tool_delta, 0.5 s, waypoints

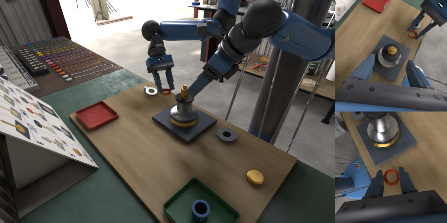R -17 369 645, 22 82 -53, -92 0 -39, 38. L 82 273 496, -51 82 27, 46 0 89, 76. Base. Camera 441, -2 60 80, 100 3 0

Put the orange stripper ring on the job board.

R487500518500500500492 L506500532 B500500500
